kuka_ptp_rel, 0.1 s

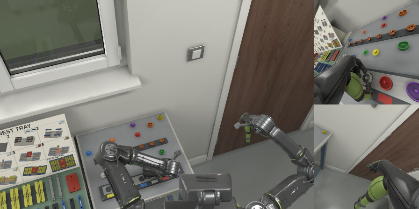R joints 97 63 -60 114 -101 98 -133, 452 -281 1038, 0 0 -100, 100 0 0, 96, tips 15 -12 123, 21 106 124, 4 106 125, -13 107 122, -28 104 102. L joints 107 28 -117 131 74 -101 157, 368 164 815, 1 2 -100, -57 -82 -3, 16, tips 17 -22 107, 18 -62 108, 7 -44 67, -10 -41 60, -21 -41 54. Torso joints 291. Base. Camera -444 207 2406, 62 -5 -78, -8 -100 0

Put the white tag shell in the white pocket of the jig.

L: PTP_REL {A1 -0.19, A2 -0.03, A3 -0.17, A4 -0.14, A5 -0.27, A6 0.10, A7 0.00}
L: GRIP(1.4)
